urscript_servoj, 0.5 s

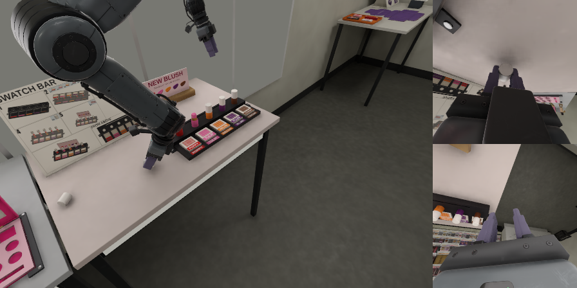R joints 85 3 -124 61 -76 21 -62, 480 -116 203, -29 -18 -94, 51 -86 0, 36. L joints 8 67 -87 104 22 -58 -62, 227 434 34, 36 38 -85, -74 67 -1, 27. Torso joints 669. Base. Camera -345 612 598, 56 -49 -67, -68 -73 -4
servoj([1.4842, 0.0475, -2.1555, 1.0628, -1.3210, 0.3673, -1.0907]) # right
rq_move(157) # right
servoj([0.1420, 1.1673, -1.5241, 1.8205, 0.3912, -1.0157, -1.0908]) # left
rq_move(182) # left
set_torso([0.669])
set_base([0.000, 0.000, 0.0000])

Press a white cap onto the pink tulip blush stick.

servoj([0.0259, 1.3260, -1.1551, 2.1644, -0.4742, -1.0747, -0.2056]) # left
rq_move(255) # left
set_base([0.000, 0.000, 0.0003])
